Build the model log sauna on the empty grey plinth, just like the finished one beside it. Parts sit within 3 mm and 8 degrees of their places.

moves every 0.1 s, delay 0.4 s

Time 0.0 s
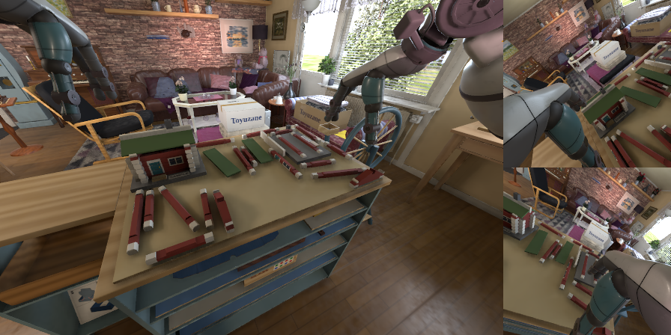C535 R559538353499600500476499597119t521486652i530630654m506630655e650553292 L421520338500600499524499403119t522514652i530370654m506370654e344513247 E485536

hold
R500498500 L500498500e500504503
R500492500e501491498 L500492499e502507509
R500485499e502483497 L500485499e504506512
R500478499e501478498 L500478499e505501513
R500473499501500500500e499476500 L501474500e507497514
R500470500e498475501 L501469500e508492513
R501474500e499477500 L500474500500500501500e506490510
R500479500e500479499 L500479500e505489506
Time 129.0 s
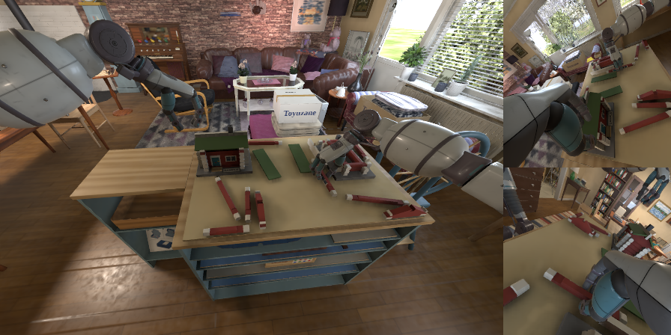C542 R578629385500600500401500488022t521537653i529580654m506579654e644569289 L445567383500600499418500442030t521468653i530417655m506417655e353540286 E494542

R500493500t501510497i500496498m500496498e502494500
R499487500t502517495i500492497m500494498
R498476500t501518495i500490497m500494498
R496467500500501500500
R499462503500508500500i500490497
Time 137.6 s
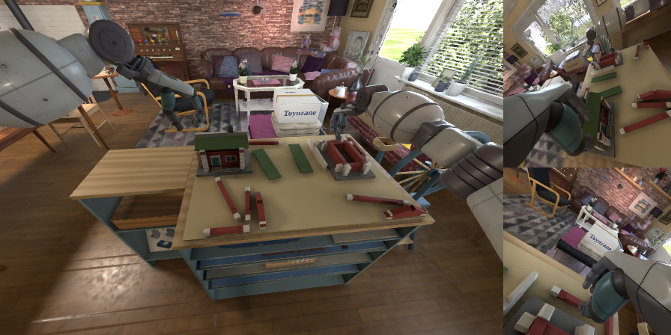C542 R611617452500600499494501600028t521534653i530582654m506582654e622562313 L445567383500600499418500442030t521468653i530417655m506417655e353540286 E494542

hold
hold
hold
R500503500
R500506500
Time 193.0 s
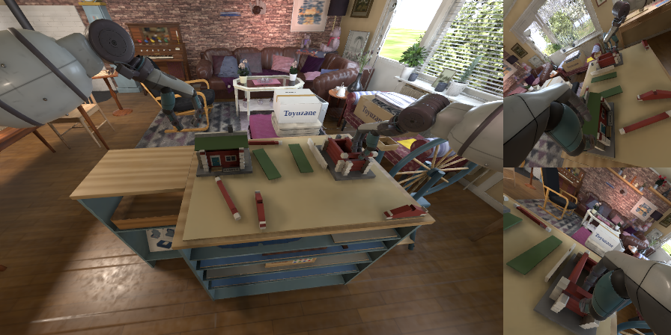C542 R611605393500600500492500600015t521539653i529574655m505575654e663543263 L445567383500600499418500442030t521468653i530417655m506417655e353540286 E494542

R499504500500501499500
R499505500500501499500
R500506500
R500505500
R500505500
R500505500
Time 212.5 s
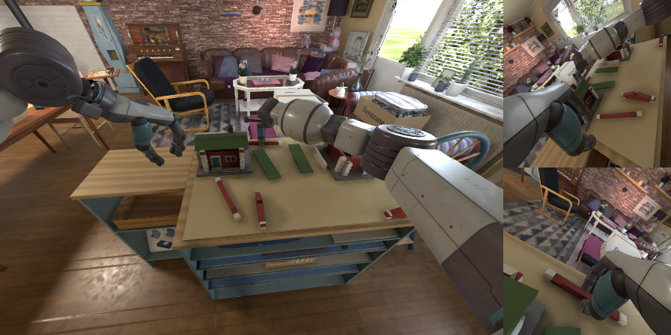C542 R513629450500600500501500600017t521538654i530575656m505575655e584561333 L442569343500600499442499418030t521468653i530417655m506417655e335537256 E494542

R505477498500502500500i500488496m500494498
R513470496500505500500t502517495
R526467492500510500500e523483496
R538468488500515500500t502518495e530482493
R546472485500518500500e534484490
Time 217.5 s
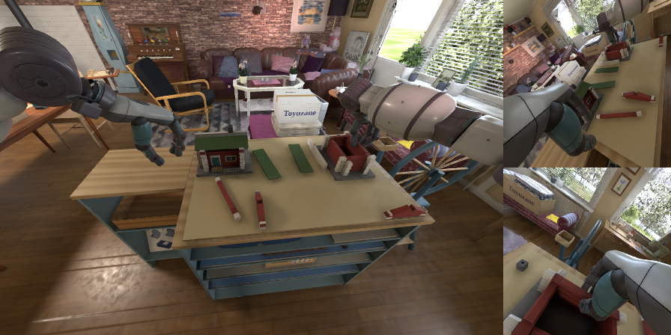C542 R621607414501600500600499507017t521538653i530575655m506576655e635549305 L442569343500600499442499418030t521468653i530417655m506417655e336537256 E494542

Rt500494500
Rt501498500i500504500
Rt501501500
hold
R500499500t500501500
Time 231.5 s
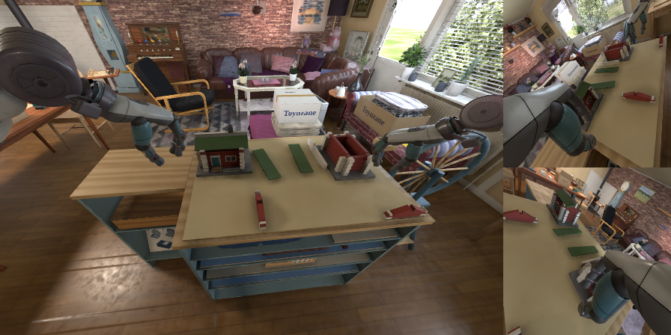C542 R621599364501600500438500578031t521532653i530584655m505584655e669538241 L442569343500600499442500418030t521468653i530417655m506417655e335537256 E494542

R515521469500519500500e497490467
R510520481500512501500
R505518491499506500500
R502510498
R500504500
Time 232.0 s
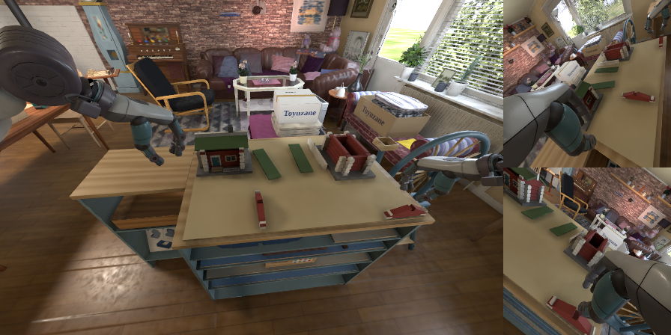C542 R632607340501600501482499598031t521532653i530584655m505584655e670529209 L442568343500600499442500418030t521468653i530417655m506417655e336538257 E494542

hold
hold
R500504500
R500510501
R500516501
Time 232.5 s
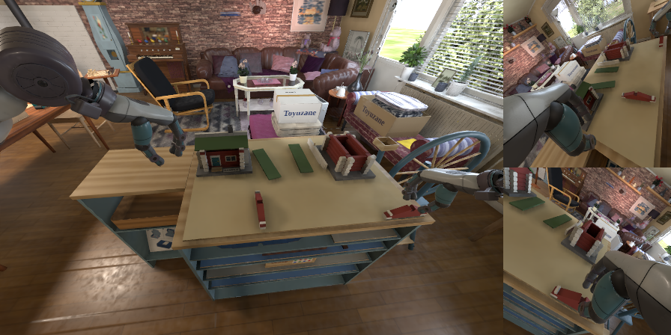C542 R634613336501600500490500600031t521532653i530584655m505584655e670528204 L442569343500600499442499418030t521468653i530417655m506417655e335537256 E494542

R500519500
R500519499
R500516499
R500511500
R500507500
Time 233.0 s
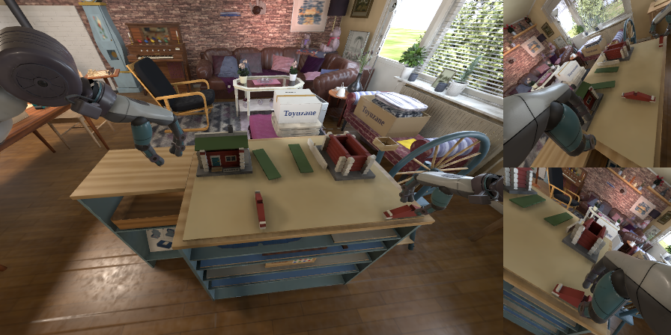C542 R634618336501600500490500600031t521532653i530584655m505584655e670528206 L442569343500600499442499418030t521468653i530417655m506417655e335537256 E494542

hold
hold
hold
Rt500504500i500496500m500496500
R500500501t500506500i500494500m500494500
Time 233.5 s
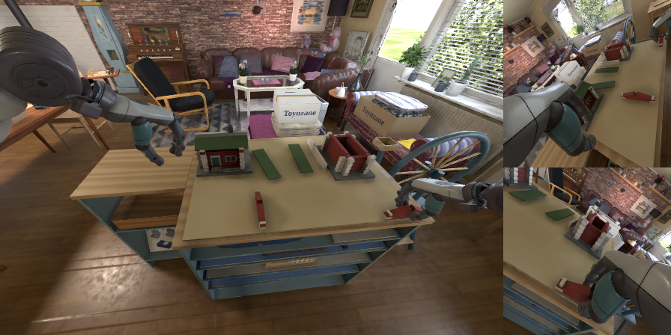C542 R634624336501600500490500600031t521532653i530584655m505584655e670529208 L442569343500600499442499418030t521468653i530417655m506417655e335537256 E494542

R500500502i500494500m500494500
Rt500504500i500494500m500494500
Rt500504500i500494500m500494500
Rt500499500i500498500m500497500
Rt501506498i499496498m500498498
R500499500t501514496i499492497m501497498
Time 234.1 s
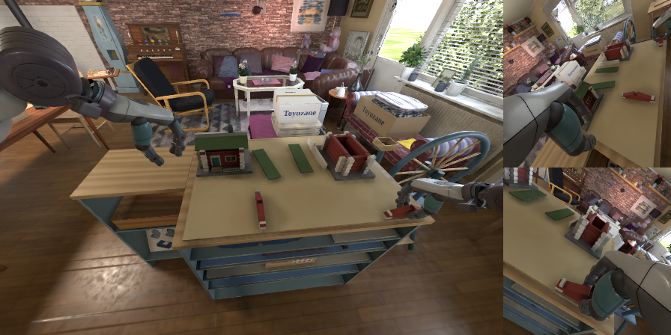C542 R634624337501600500490500600018t521538653i530577655m505577655e670529209 L442569343500600499442499418030t521468653i530417655m506417655e335537256 E494542

R500495500t502519494i499489496m501496497
R499488501
R498477503m500494498
R497468507i500488496e500502496
R493461517t501516495
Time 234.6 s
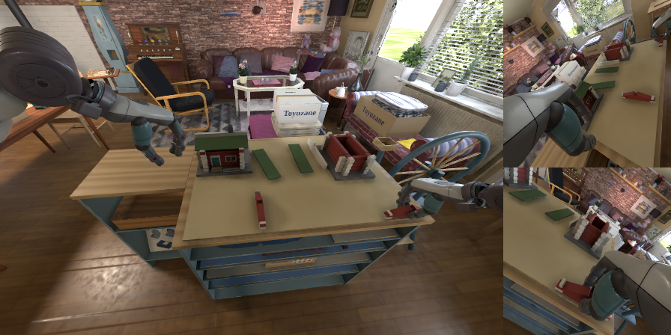C542 R634623337501600500490500600015t522539653i530575655m506575654e670529209 L442569343500600499442499418030t521468653i530417655m506417655e335537256 E494542

R489459527
R484462537
R482468543500501500500
R480474547
R479478548
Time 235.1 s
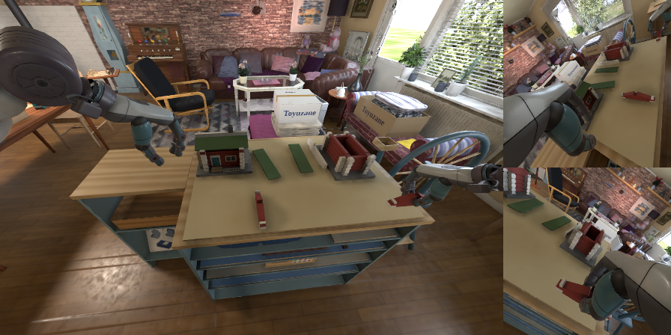C542 R632609341501600500490500600015t522540653i530575655m506575655e670529208 L442568343500600499442500418030t521468653i530417655m506417655e336537257 E494542

R478483550
R478487551
R477492551
R478496550e487511553
R481502543
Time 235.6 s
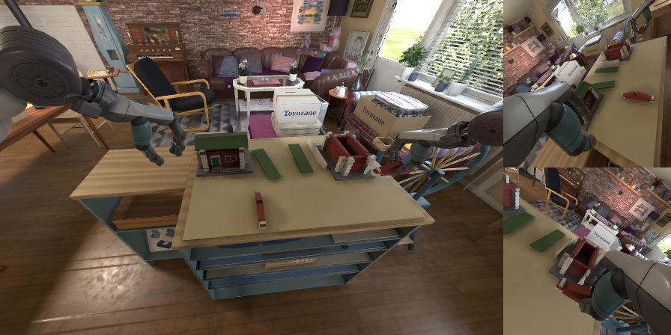C542 R623594364500600500491500600015t521540653i530575655m506575655e671535229 L442568343500600499442499418030t521468653i530417655m506417655e335537256 E494542

R485506535501501500500
R491511521
R496511510
R499507502
hold
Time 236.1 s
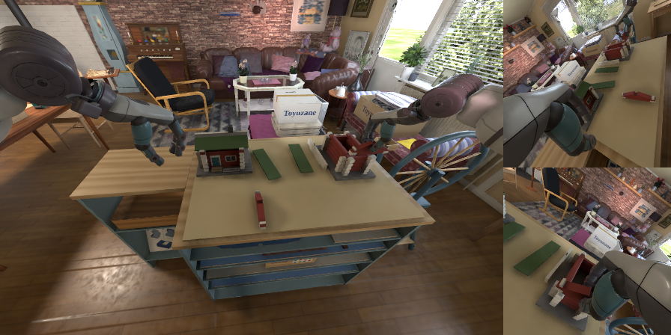C542 R612592388500600500491500600015t521540653i530575655m506575655e665541257 L442568343500600499442499418030t521468653i530417655m506417655e336537256 E494542

hold
R500500500
hold
R500501500501499500500
R501502499502499500500
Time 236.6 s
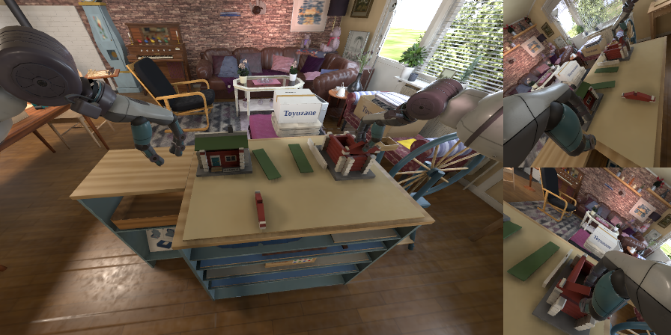C542 R610595393500600500492500600015t521540653i530575655m506575655e663543263 L442568343500600499442499418030t521468653i530417655m506417655e335537256 E494542

R501504499503499500500
R500505499
R499506500501500500500
R500506500
R500507500
R500506500
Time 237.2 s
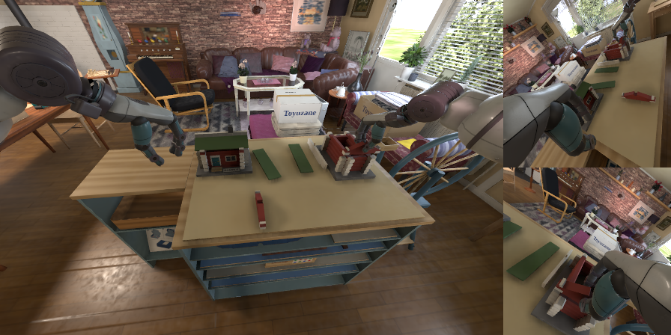C542 R611596393500600503491497600015t521540653i530575655m506575655e664543261 L442568343500600499442499418030t521468653i530417655m506417655e335537256 E494542

R500505500
R500503500
hold
hold
hold
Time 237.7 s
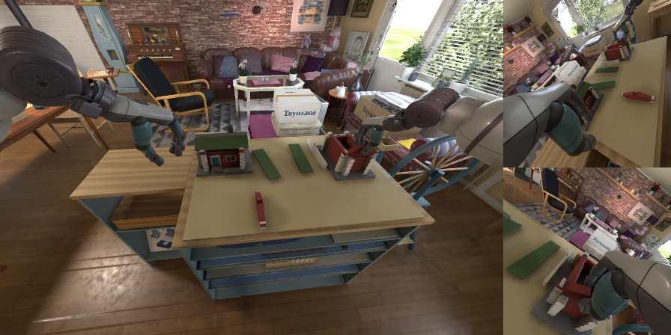C542 R611599392500600504491496600015t521540653i530575655m506575655e664544261 L442568343500600499442499418030t521468653i530417655m506417655e335537256 E494542

Rt501508498i500494498m500497499
Rt500500501i500499500m500499500
Rt500499500i500501500m500501500
hold
Rt500500499i500501500m500501500
Rt500499500i500501500m500502500
Rt500495500i500505500m500506500
Rt500493500i500507500m500507500
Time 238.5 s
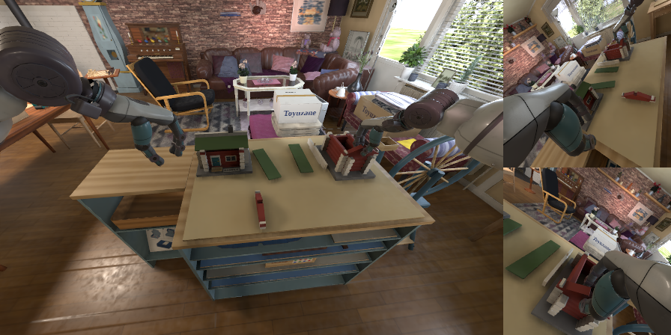C542 R611600393500600504491496600018t521538653i530576655m506576655e664544261 L442568343500600499442499418030t521468653i530417655m506417655e336537256 E494542

Rt500496500
Rt500499500m500502500
R500496500
R500490500
R497482499500499500500
R492474497500496500500
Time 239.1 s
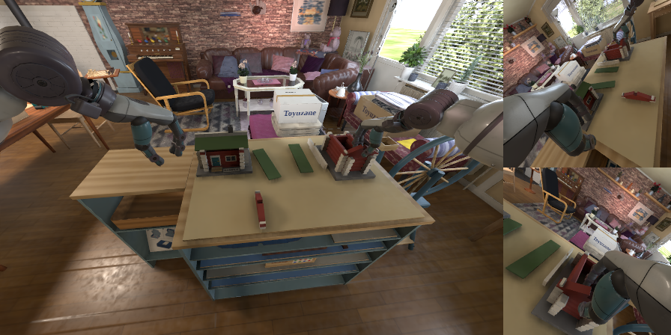C542 R611600392500600504491496600031t521532653i530583655m506583655e664544261 L442568343500600499442499418030t521468653i530417655m506417655e336537256 E494542

R481471491500492500500
R469473484500486500500
R458478479499482500500
R453483477499480500500e498496505
R450489476499478500500e498496506
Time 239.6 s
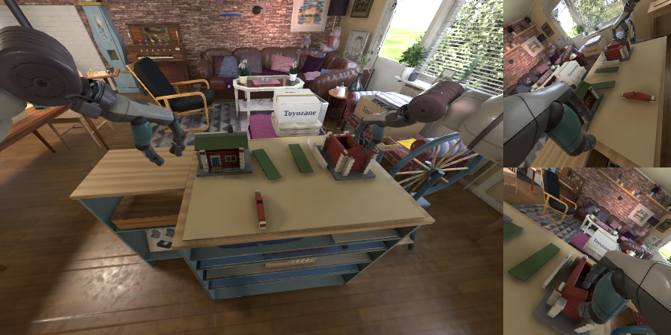C542 R609593392500600504489496599031t521532653i530584655m506584655e664543261 L442568343500600499442499418030t521468653i530417655m506417655e335537256 E494542

R449493476499478500500e496499510
R449498475498478500500e495502513
R449499475499478500500e494502514
R449501475499477500500e493503516
R449502475499477501500e491504519
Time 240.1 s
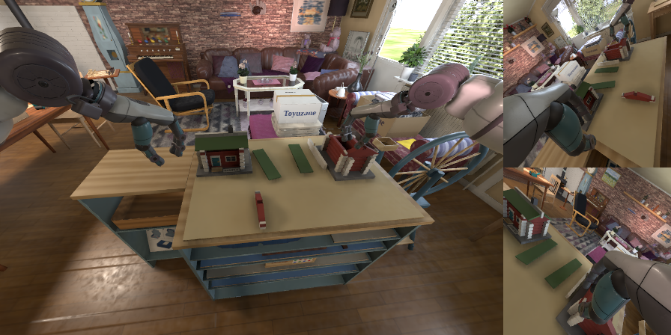C542 R589583382500600504459497591031t521532653i530584655m506584655e663542262 L442569343500600499442500418030t521468653i530417655m506417655e336537256 E494542

R449507475498478501500e489507522
R449508475498478500500e487507525
R449509475499478500500e485507527
R450511476499478500500e484508528
R451514476499478500500e481510530
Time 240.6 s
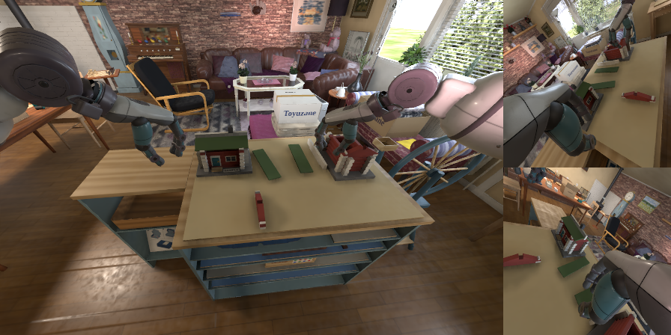C542 R560583369499600502425498566031t521532653i530584655m506584655e659543272 L442569343500600499442499418030t521468653i530417655m506417655e336537257 E494542

R451515476499478500500e477511532
R452519476499479500500e477512531
R453522477499480500500
R456527478499481500500
R459530480500482500500
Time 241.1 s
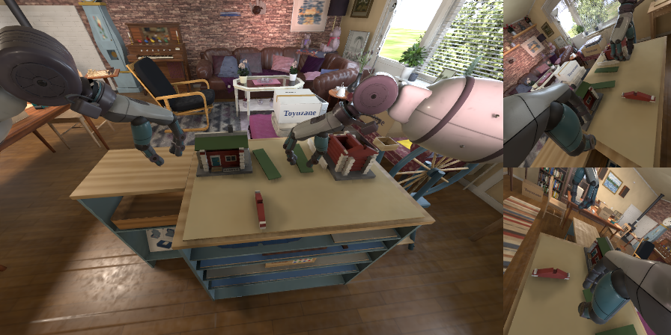C542 R537587357500600501407500536031t521532653i530584655m506584655e652546284 L442568343500600499442499418030t521468653i530417655m506417655e336537256 E494542

R467534484500486500500
R477533488500490500500e484516513
R487529493500494501500e491511506
R494521497500497501500
R499513498
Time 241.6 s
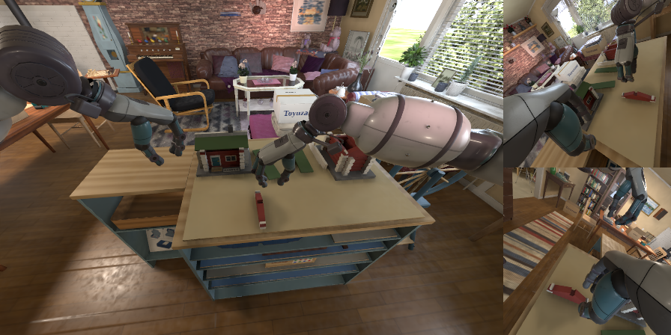C542 R513599346501600500400501501031t521532653i530584655m506584655e639554299 L442568343500600499442499418030t521468653i530417655m506417655e336537256 E494542

R500505500
R500501500
hold
hold
R500504500
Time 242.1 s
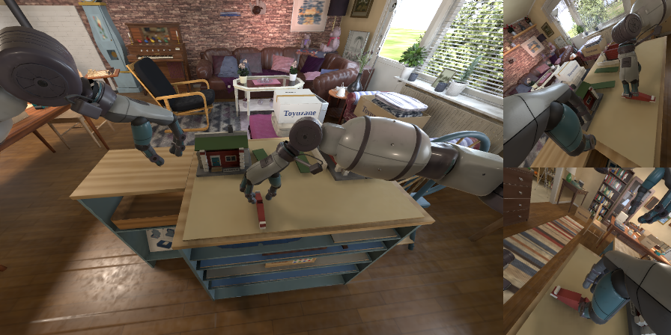C542 R506613343500600500400500491031t521532653i530584655m506584655e634560303 L442568343500600499442499418030t521468653i530417655m506417655e335537256 E494542

R500510500
R500516500
R500519500
R501518500
R501516500
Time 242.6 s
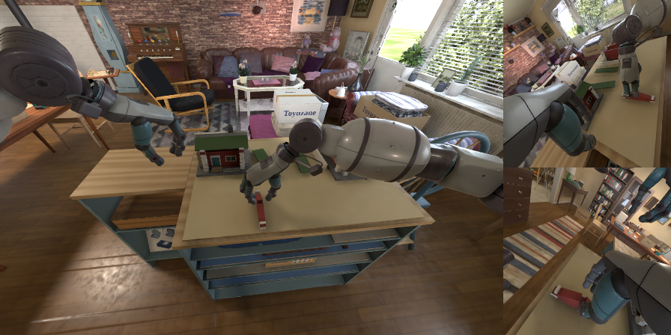C542 R506615343500600500400500491031t521532653i530584655m506584655e634561303 L442568343500600499442499418030t521468653i530417655m506417655e336537256 E494542

R500511500
R500507500
R500503500
hold
hold
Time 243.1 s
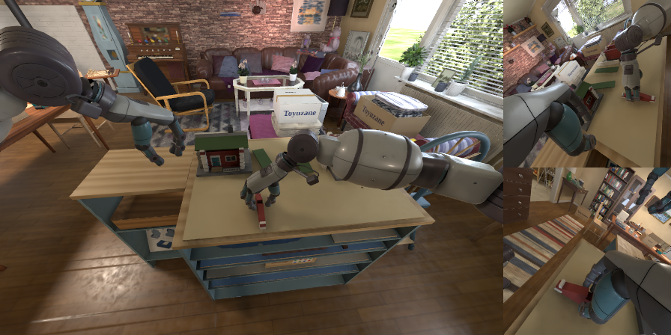C542 R506623343500600500400500491031t521532653i530584655m506584655e634565302 L442568343500600499442499418030t521468653i530417655m506417655e336537256 E494542

Rt500501501i500497500m500497500
R499500500t500505501i500494500m500494500
Rt500505500i500494500
R499500500t500506500i500494500m500494500
Rt500506500i500494500m500494500
Rt500505500i500494500m500494500
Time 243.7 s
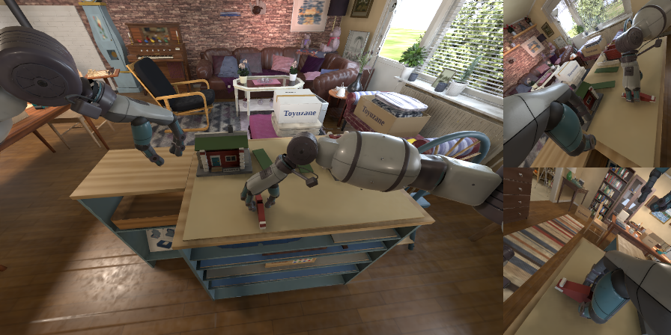C542 R506624343500600500400500491027t521534654i530581655m506581655e634566302 L442568343500600499442499418030t521468653i530417655m506417655e335537256 E494542

Rt501504499i500497499m500498499
R500500500t501511496i500494497m500497497
R500495500t502518494i500490496m501495497
R501488500t502518494i499489496
R504478504500502500500t501518495i499488496m500494498e504487500
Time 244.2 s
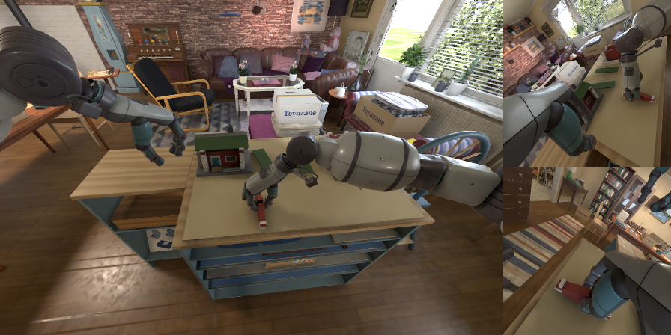C542 R506624343500600500400500491016t521538654i530575656m505575656e634566302 L442568343500600499442499418030t521468653i530417655m506417655e336537256 E494542

R509470509500505500500
R519467518500509500500
R529469526500513500500
R536473533500516500500
R538477535500517500500e518484483
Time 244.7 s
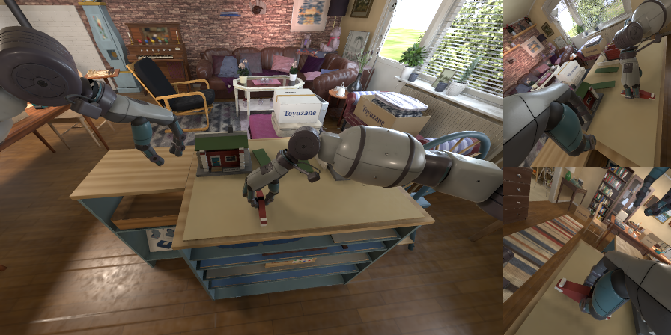C542 R507618344500600500400500492015t521540653i529575655m506575655e634564302 L442569343500600499442499418030t521468653i530417655m506417655e336537256 E494542

R539481535500517500500e516486484
R540484536500518500500e515487484
R540486537500519500500e513489486
R540486538501519499500
R541489537501518499500
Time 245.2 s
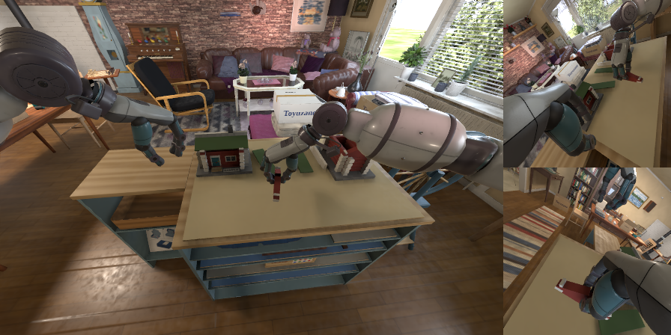C542 R525602360500600500402500521015t521540653i529575655m505575655e644554294 L442569343500600500442500418030t521468653i530417655m506417655e335537256 E494542

R541490537501518500500
R542491538500519500500
R541492538500519499500e504493495
R540493538501519499500e502492498
R541494538501519499500
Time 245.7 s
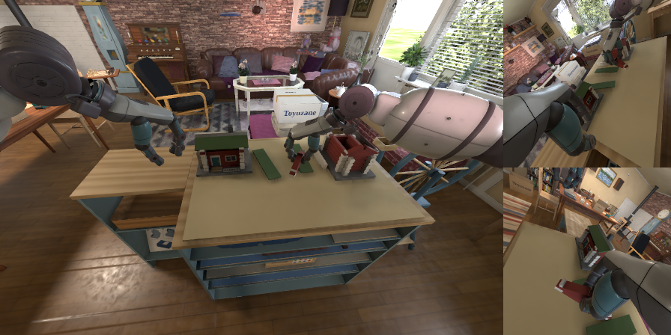C542 R544596376500600500412500548015t521540653i529575655m505575655e649550289 L442568343500600499442500418030t521468653i530417655m506417655e335537256 E494542

R541496537501519499500
R541494538501519500500
R541496538501519500500
R542498538501519499500e495496508
R541499538501519499500e494495509
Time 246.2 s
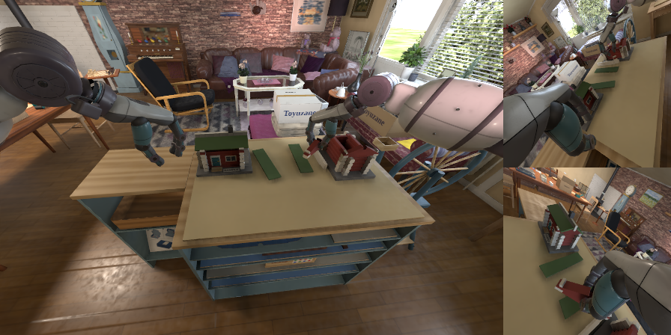C542 R568592398500600499436500577015t521540653i529575655m505575655e651547286 L442569343500600499442500418030t521468653i530417655m506417655e336537256 E494542

R540499538501519499500
R540501538501519499500
R539504537500518499500
R534506533501516499500
R528508527501513499500
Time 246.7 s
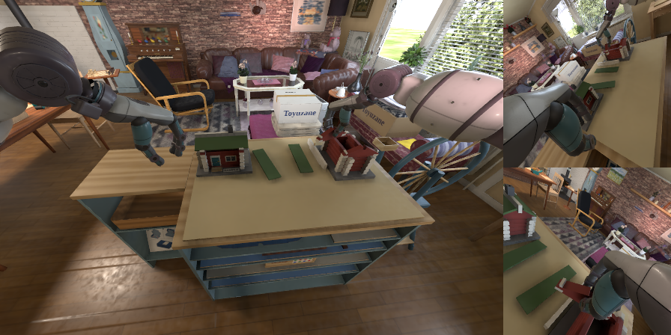C542 R588591415499600499462500593015t521540653i529575655m505575655e649546289 L442569343500600499442499418030t521468653i530417655m506417655e335537256 E494542

R518510517501509499500
R510509510501505499500e496499506
R503506504
hold
hold
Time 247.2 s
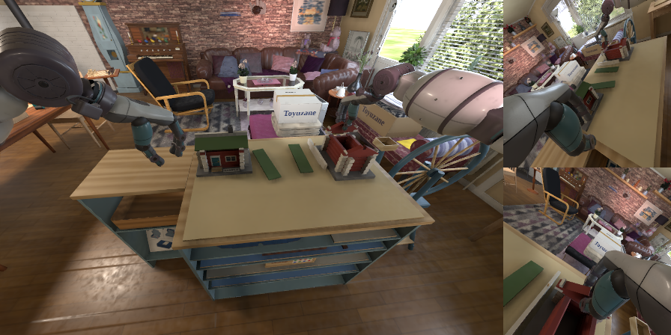C542 R606594431499600499489501599015t521540653i529575655m505575655e644547296 L442569343500600499442499418030t521468653i530417655m506417655e335537256 E494542

hold
hold
hold
R500501500
R500502500500499500500
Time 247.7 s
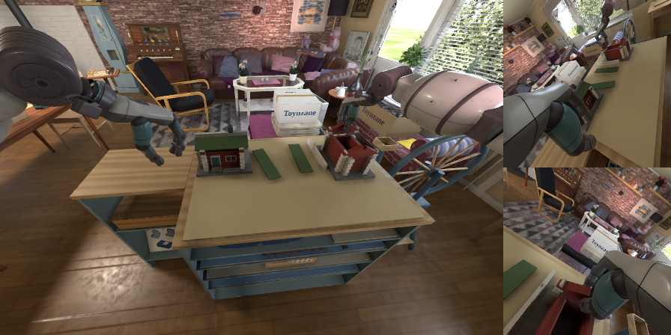C542 R607595432500600500492500600015t521540653i529575655m505575655e643547297 L442569343500600499442499418030t521468653i530417655m506417655e336537256 E494542

R500504500
R500505500501499500500
R500506499
R500506499
R500506500
R500506500
R500505500
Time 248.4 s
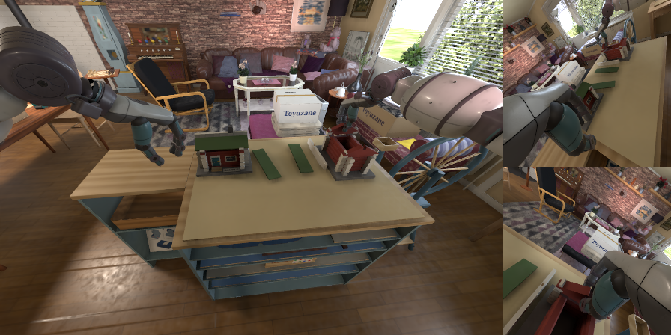C542 R607597432500600501491499600015t521540653i529575655m505575655e643548296 L442569343500600499442499418030t521468653i530417655m506417655e336537256 E494542

R500504500
hold
hold
hold
Rt501513496i500491497m501495498
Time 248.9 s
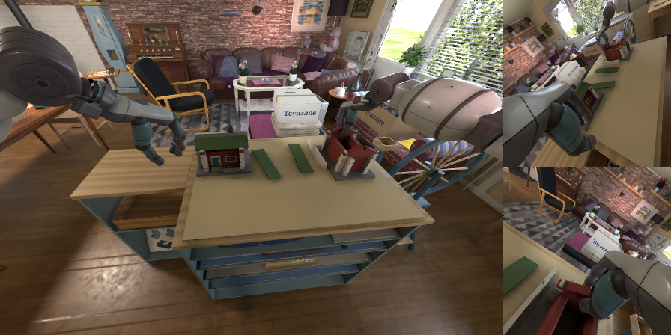C542 R607600432500600501491499600014t521540653i529575655m505575655e643549296 L442569343500600499442499418030t521468653i530417655m506417655e336537256 E494542

Rt500504499i500497499m500498499
Rt500499500i500501500m500501500
hold
Ri500501500m500501500
Rt500499500m500501500
Rt500497500i500503500m500503500
Rt500493500i500507500m500507500
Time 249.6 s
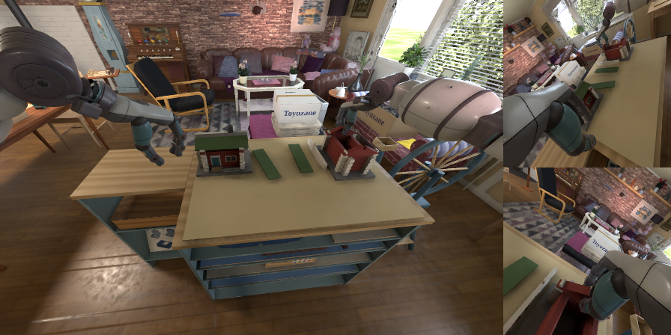C542 R607600432500600501491499600017t521539653i530576655m505576655e643549296 L442569343500600499442499418030t521468653i530417655m506417655e336537256 E494542

Rt500495500m500506500
Ri500503500
Rt501500500
hold
hold
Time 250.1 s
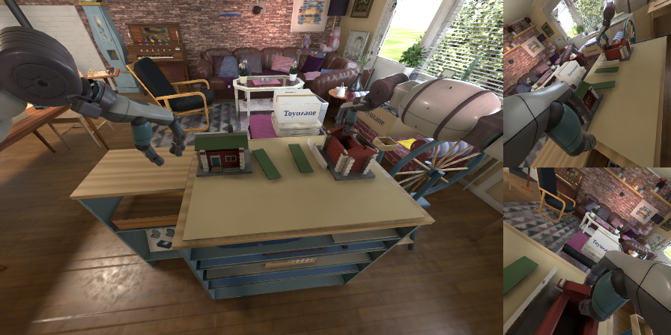C542 R607601432500600501491499600025t521535653i530580655m505580655e643549296 L442569343500600499442499418030t521468653i530417655m506417655e336537256 E494542

R500496500
R500492500
R499488500
R499487500
R500486500
R500488500
R500492500
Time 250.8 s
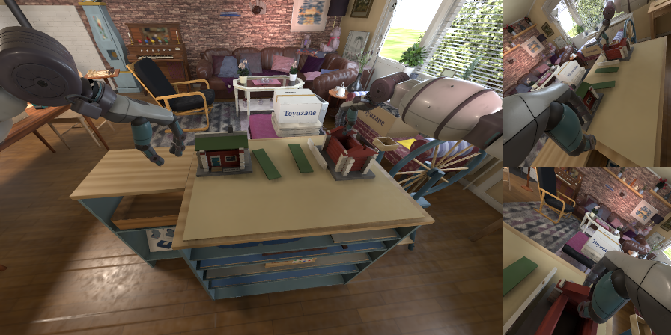C542 R607599432500600501491499600030t521532653i530583655m505584655e643548296 L442569343500600499442499418030t521468653i530417655m506417655e335537256 E494542

hold
hold
hold
R499496500500498500500t500497500i500503500m501503500
R496492498500495500500t500494500i500507500m501506500
